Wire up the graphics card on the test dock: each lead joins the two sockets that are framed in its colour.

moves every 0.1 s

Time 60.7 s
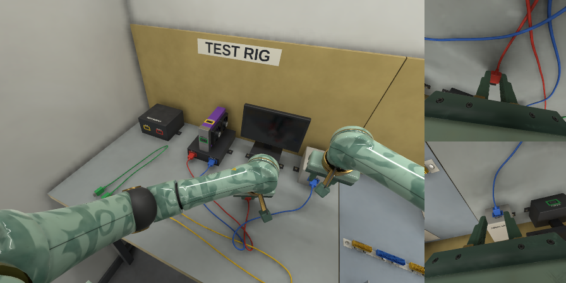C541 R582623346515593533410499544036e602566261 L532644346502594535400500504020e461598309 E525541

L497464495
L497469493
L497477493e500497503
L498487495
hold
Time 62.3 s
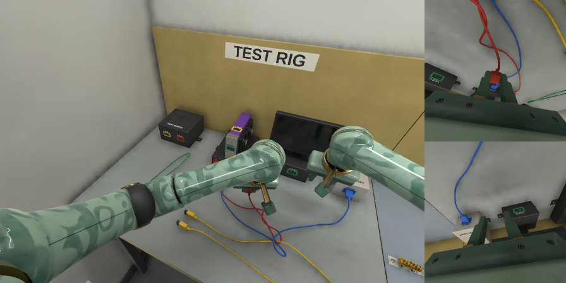C541 R582623346515593533410499544036e603566261 L530630343501594535400500504020e461597310 E525541

B500532500
B500520501
hold
hold
hold
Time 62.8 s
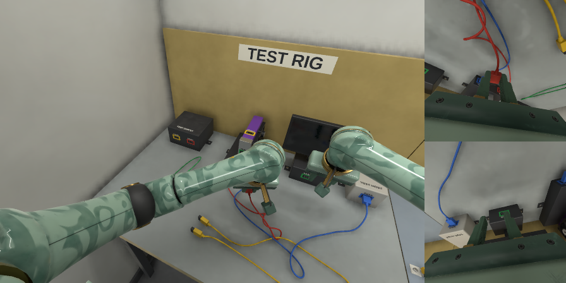C541 R582623346515593533410499544036e602566262 L530630343501594535400500504020e461597310 E525541

hold
hold
hold
hold
hold
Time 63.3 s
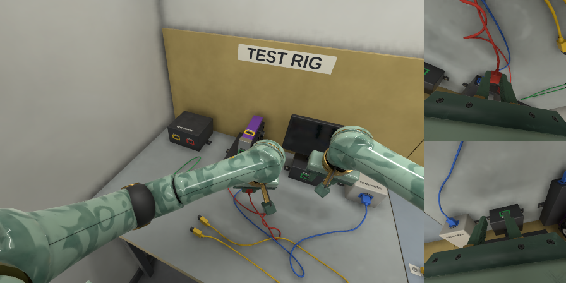C541 R582623346515593533410499544036e602566261 L530630343501594535400500504020e461597310 E525541

hold
L490500505
L479501512
L468502519500503500500
L461503524500505500500
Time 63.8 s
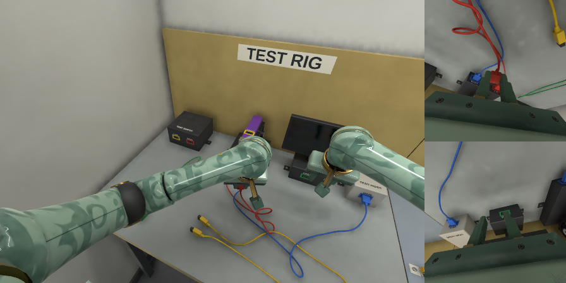C541 R582623346515593533410499544036e602566261 L522631348502594535400500505020e453597311 E525541

L455503529500508500500
L452503532499511500500
L449504535499512500500
L451504536500513500500
L452505537500513500500
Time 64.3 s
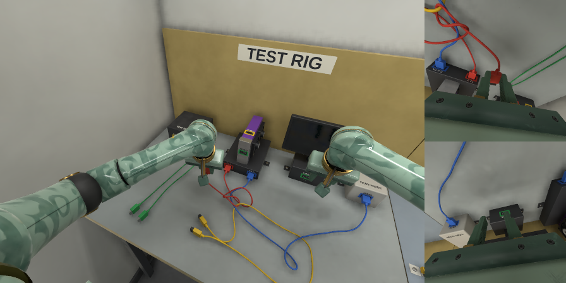C541 R582623346515593533410499544036e603566261 L499633365508594533403500523020e429592314 E525541

L455506537500512500500
L459506539500511500500
L465506539501509500500
L475506536501506500500
L484507532
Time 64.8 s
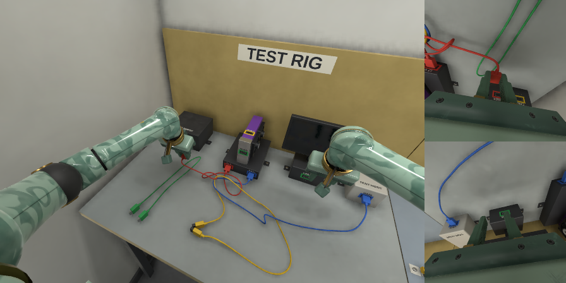C541 R582623346515593533410499544036e603566261 L476637388515594530409501542020e421586316 E525541

L495505525501502501500
L502504517501501501500
L503502507
hold
hold
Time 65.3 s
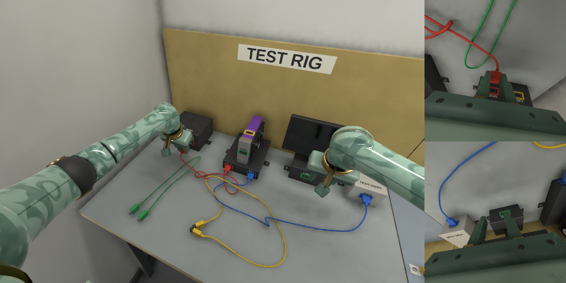C541 R582623346515593533410499544036e602566261 L475639396514594531410500543020e427585319 E525541

L502498508
L504498516
L505499515501500500500
L504500511
L503501508
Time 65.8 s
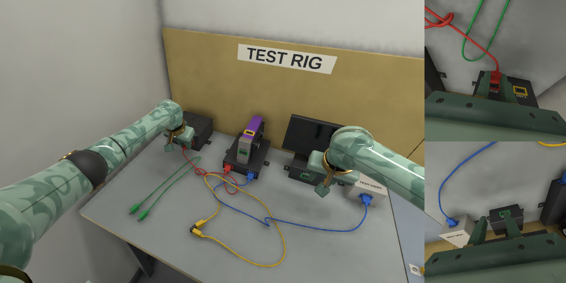C541 R582623346515593533410499544036e602566261 L477639401514594531410500543020e433583321 E525541

L502501506
L501502504
L501501503
L501501503
L501501503
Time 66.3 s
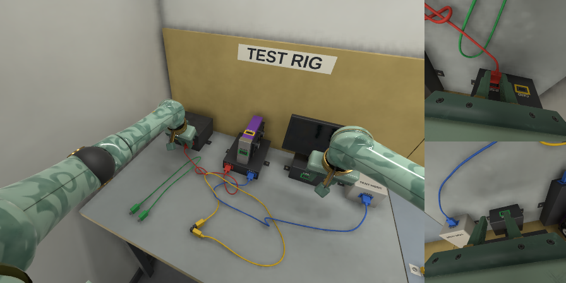C541 R582623346515593533410499544036e602566261 L478640404514594531410499544020e438582323 E525541

L501501503501500499500
L501501504
L502501505
L502500505501500500500
L503500507502500499500
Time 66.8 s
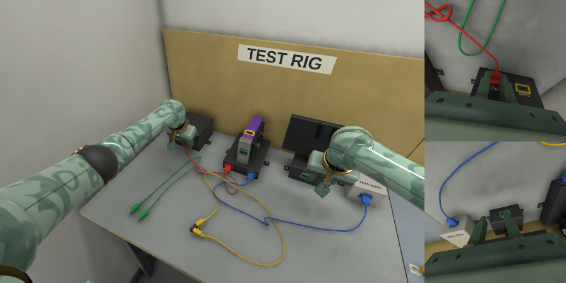C541 R582623346515593533410499544036e603566262 L479640406515594531410500544020e439581324 E525541

L504500509
L505500510503499499500
L505500511
L505500509
hold
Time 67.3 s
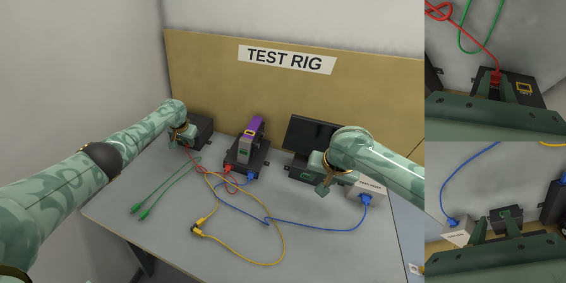C540 R582623347515593533410499544036e603566263 L479640408515594532410500544020e442580326 E525541

hold
L502499503501500499500
L499499498499500500500
L499499497
L500499498500500500500
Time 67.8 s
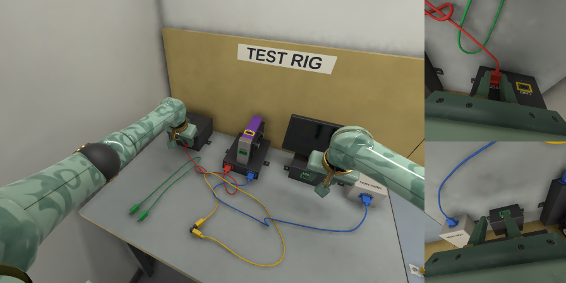C541 R582623346515593533410499544036e602566261 L479640406515594531410500544020e440581324 E525541

hold
hold
hold
L500499499500500500516
hold
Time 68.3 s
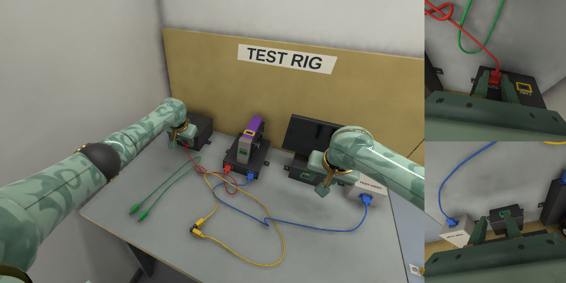C541 R582623346515593533410499544036e602566261 L479640407514594531410500544036e440580324 E525541

hold
hold
L499498498
L496490493
L491480489
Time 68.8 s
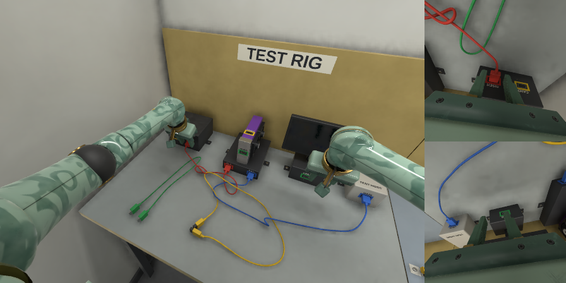C541 R582623346515593533410499544036e602566261 L478638405514594531410499544036e438581323 E525541

L480472489
L471468492
L466474499
L465482506
L470489509
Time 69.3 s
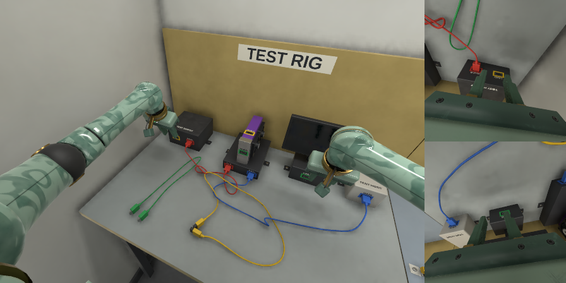C541 R582623346515593533410499544036e602566261 L461624404514594531410499544036e423578321 E525541

L477493508
L487497504
hold
L500499500
L500499500
B500499500
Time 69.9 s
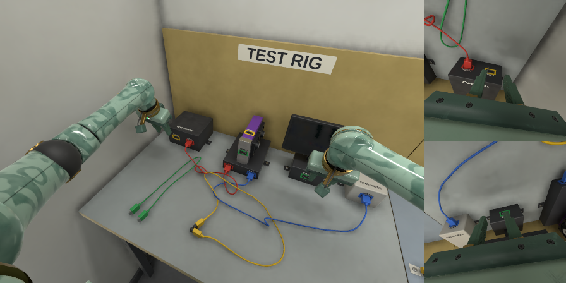C541 R582623346515593533410499544036e602566261 L457623406514594531410499544036e421576322 E525541

B500493500
B500483500
L502498498500500500500 B499471500
B499459500
B499450499
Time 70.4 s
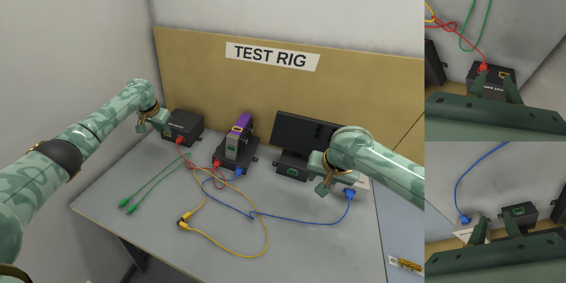C541 R582623346516593533410499544036e600566263 L457623406515594530410500544036e419576323 E525541

B499445499
B499442500
B499440500
B499444499
B499449499
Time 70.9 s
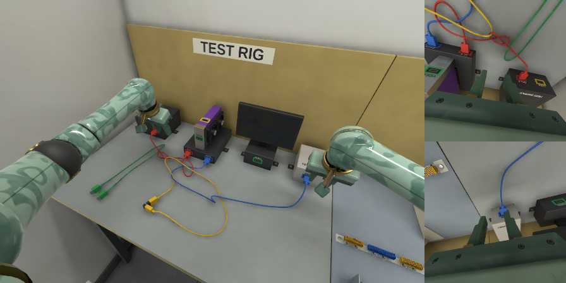C541 R582623346515593533410499544036e602566262 L456623406514594531410500544036e421576322 E525541

B499456500
B499466500
B500477500
B500489500
hold
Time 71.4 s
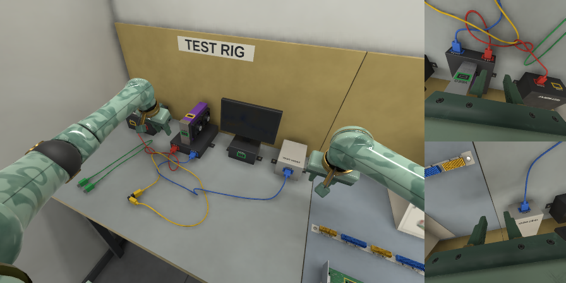C541 R582623346515593533410499544036e602566262 L456623406514594531410499544036e421576322 E525541

hold
hold
hold
hold
hold
